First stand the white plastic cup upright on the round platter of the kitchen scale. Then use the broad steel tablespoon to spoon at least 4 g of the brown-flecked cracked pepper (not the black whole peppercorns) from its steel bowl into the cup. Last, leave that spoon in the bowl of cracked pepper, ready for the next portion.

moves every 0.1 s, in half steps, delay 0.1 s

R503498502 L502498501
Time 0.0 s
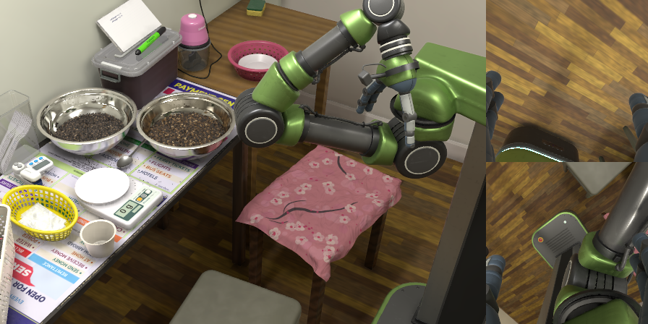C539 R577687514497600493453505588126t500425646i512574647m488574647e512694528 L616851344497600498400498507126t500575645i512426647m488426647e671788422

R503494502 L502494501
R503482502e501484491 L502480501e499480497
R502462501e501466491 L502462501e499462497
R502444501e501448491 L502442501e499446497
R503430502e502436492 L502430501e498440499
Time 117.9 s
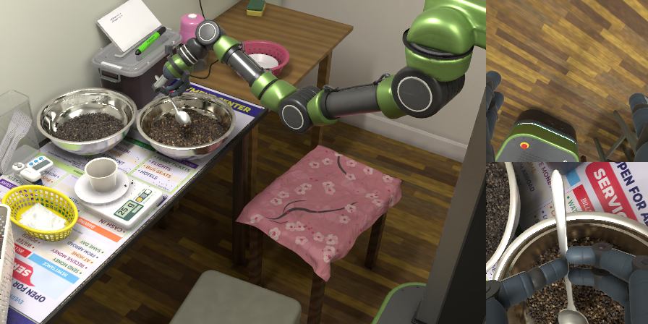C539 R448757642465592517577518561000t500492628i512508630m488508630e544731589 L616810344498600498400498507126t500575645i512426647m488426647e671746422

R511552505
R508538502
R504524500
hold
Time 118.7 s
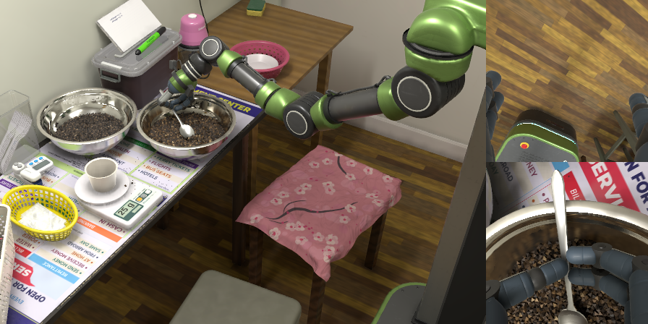C539 R450769644465592517577518561000t500492628i512508630m488508630e547734588 L615810344498600498400498507126t500575645i512426647m488426647e671746422

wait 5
R500498500t500505497i500498500m500498499
Rt500501499i500499500m500499500
Rt500499500i500501500m500501500
Rt500497500i500502500m500502500
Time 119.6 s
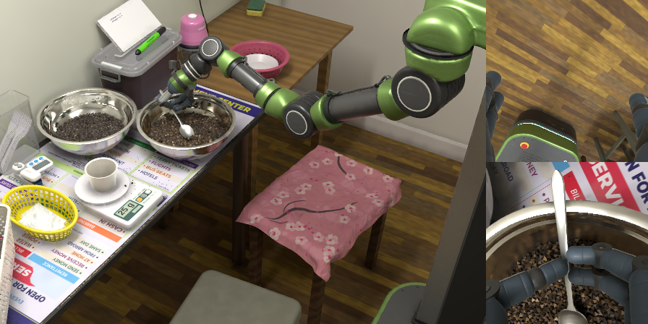C539 R450769644465592517577518561000t500492628i512508630m488508630e546734588 L616810344498600498400498507126t500575645i512426647m488426647e671746422

Rt500496500i500504500m500504500
Rt500492500i500508500m500508500
Rt500487501i500513500m500513500
Rm500511500
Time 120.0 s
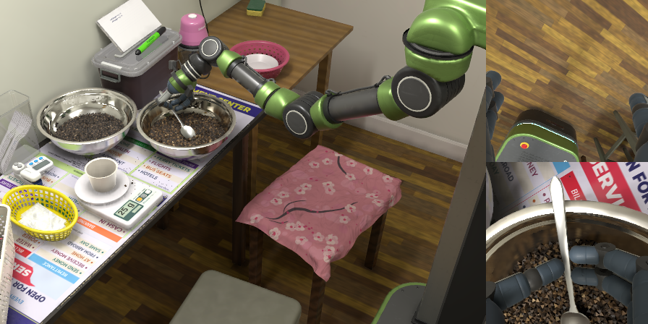C539 R450769643465592517577518561007t500488628i512512630m488512630e546734588 L616810344498600498400498507126t500575645i512426647m488426647e671746422

Rt500492501
hold
hold
hold
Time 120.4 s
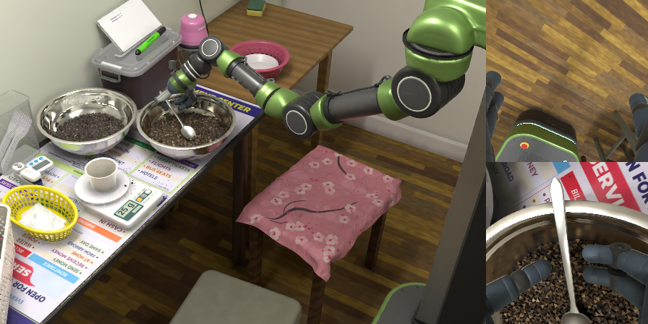C539 R450769643465592517577518561029t500476629i512522630m488522631e546734588 L616810344498600498400498507126t500575645i512426647m488426647e671746422

R504494500
R509480496
R514464492
R517448484
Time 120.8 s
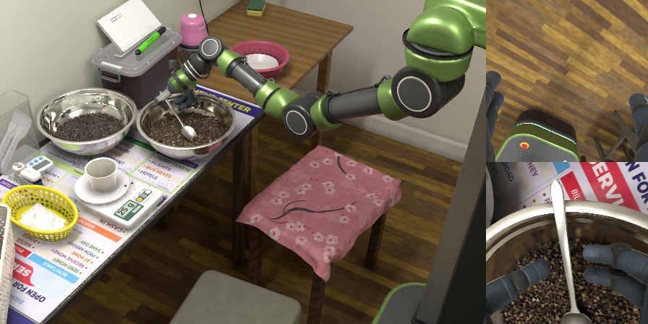C539 R450767643465592517577518561030t500476629i512523630m488523631e547735588 L615810344498600498400498507126t500575645i512426647m488426647e671746422

R515434476500498500500
R506416459500496500500
R498400445500492500500
R494388433500490500500
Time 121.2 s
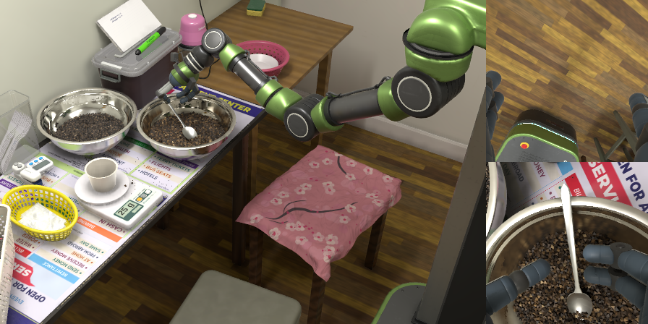C539 R452757639465592517577518562030t500476629i512523630m488523631e546735586 L616810344498600498400498507126t500575645i512426647m488426647e671746422

R494390433500490500500
R495406443
R495428457497494501500
R498456476
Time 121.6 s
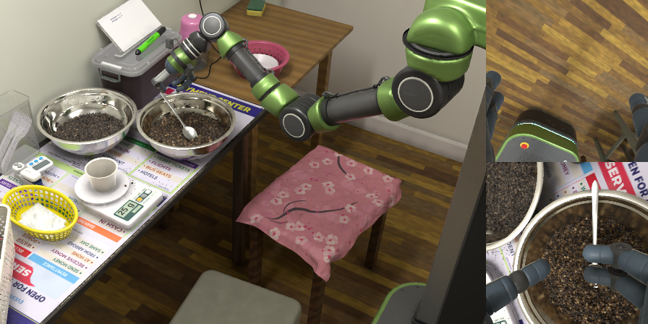C539 R450741629464592516574517565030t500476629i512523630m488523631e543733585 L616810344498600498400498507126t500575645i512426647m488426647e671746422

hold
R503492495500500500500
hold
hold
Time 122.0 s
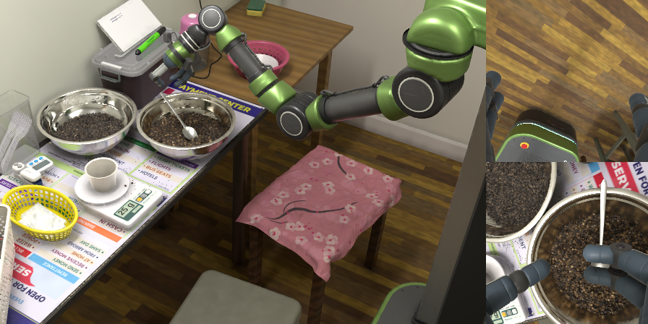C539 R450738627464592514573518566030t500476629i512523630m488523631e542732585 L615810344498600498400498507126t500575645i512426647m488426647e671746422

hold
R502498501
hold
hold
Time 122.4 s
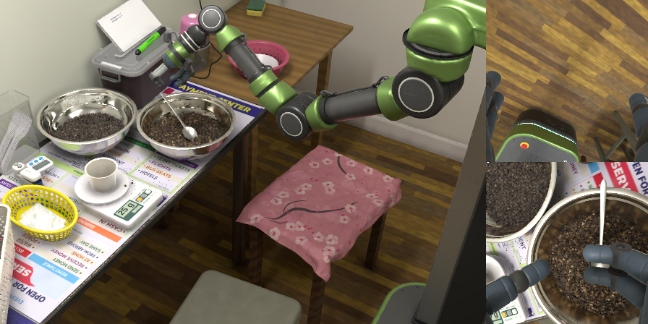C539 R450737627464592515573518566030t500476629i512523630m488523631e542733585 L616810344498600498400498507126t500575645i512426647m488426647e671746422

hold
hold
hold
hold
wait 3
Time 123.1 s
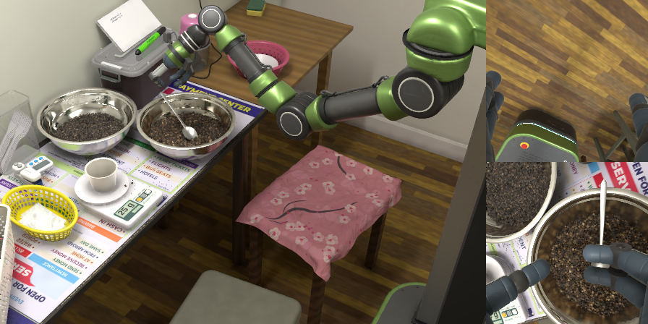C539 R450737627464592515573518566030t500476629i512523630m488523631e542732585 L616810344498600498400498507126t500575645i512426647m488426647e671746422

hold
hold
hold
hold
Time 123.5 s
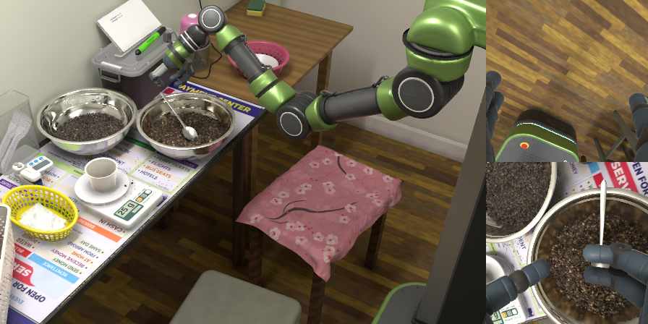C539 R450737627464592515573518566030t500476629i512523630m488523631e542732585 L616810344498600498400498507126t500575645i512426647m488426647e671746422

hold
hold
hold
hold
